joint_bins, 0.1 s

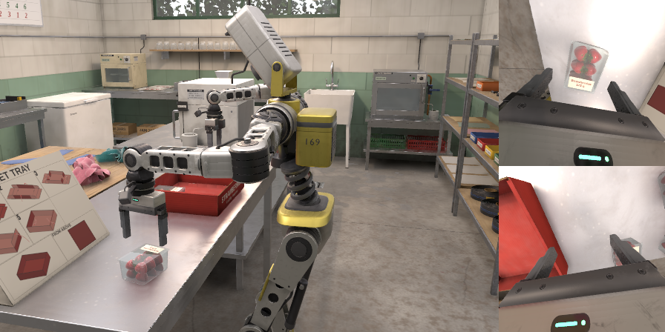R joints 116 72 -119 99 97 -85 24, 422 -399 151, 0 0 -100, 0 -100 0, 100. L joints 101 101 -105 111 -93 87 -90, 301 485 108, 0 0 -100, 98 -19 0, 104. Torso joints 441. Base. Camera -241 1460 586, 25 -93 -26, -96 -26 0

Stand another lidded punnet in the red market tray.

128 128 128 128 128 128 128 232 125 126 125 127 127 122 129 242 128 128 128 128
